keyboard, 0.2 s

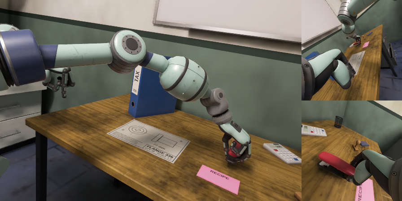R 348 329 595, 12 98 13, 85 -3 -53, 20, tips 14 29 124, 24 64 125, 5 64 125, -10 43 55. L -258 221 636, 33 94 5, -93 33 -13, 0, tips 21 -44 80, 18 -45 123, 7 -43 75, -10 -40 66. Camera 1147, 5 29 96, 99 -17 0

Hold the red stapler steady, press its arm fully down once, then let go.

R> f19 x15
